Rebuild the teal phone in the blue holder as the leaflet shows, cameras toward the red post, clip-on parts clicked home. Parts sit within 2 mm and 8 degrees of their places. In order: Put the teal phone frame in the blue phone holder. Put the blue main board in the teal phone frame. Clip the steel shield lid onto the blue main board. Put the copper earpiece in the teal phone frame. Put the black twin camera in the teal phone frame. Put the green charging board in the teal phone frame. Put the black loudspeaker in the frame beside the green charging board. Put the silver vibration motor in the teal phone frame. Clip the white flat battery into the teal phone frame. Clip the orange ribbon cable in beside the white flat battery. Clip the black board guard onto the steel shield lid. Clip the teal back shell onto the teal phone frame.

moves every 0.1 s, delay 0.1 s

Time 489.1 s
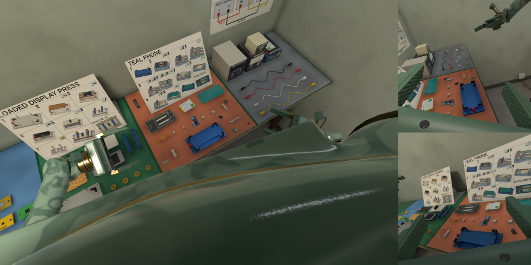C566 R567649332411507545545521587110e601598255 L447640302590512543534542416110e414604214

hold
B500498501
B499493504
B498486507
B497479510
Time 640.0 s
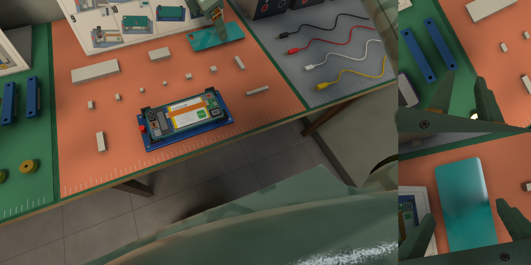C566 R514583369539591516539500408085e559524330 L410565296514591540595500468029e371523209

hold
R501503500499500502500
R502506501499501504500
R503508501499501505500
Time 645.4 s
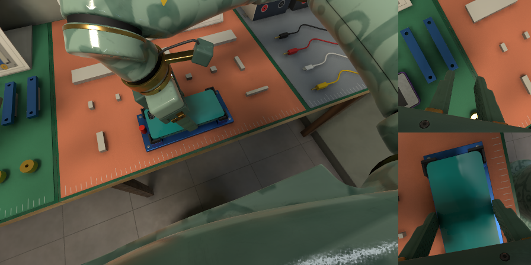C566 R496583300532594511536499407075e542528328 L409565296514591540595500468029e371523209

hold
hold
hold
hold
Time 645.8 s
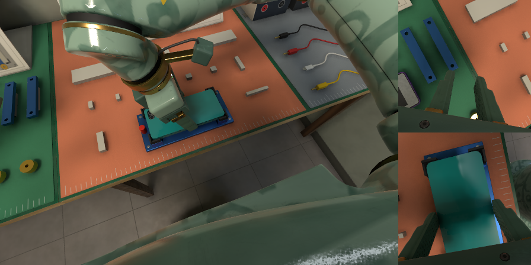C566 R496583300532594511536498407075e542528328 L410565296514591540595500468029e371523209

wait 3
R500500499500500500510
R500500499500500500505
hold
hold
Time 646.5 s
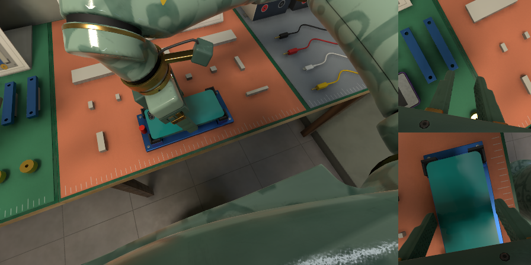C566 R496583300532594511536498407080e542528328 L410565296514591540595500468029e371523209

R501497500
R501494500
R500494499
hold
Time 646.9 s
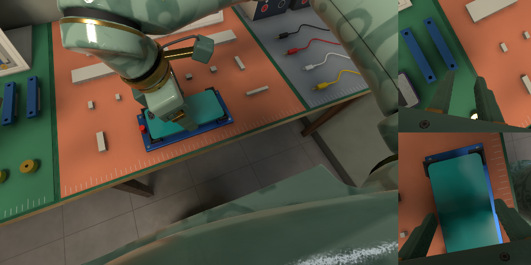C566 R496581300532594511536498407080e542527328 L410565296514591540595500468029e371523209

hold
hold
R501499500500500500460
R502499500500500500460
R502499500500500500460
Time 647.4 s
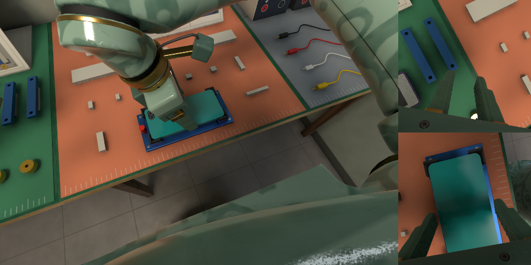C566 R496581300532594511536498407051e543527328 L410565296514591540595500468029e371523209

R501500500500500500460
R501500500
hold
R501502500
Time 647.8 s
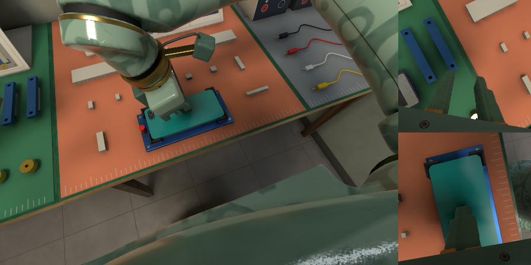C566 R496581300532594511536498407000e543527328 L410565296514591540595500468029e371523209

R501504500
R501505500
R500505499
R500506499
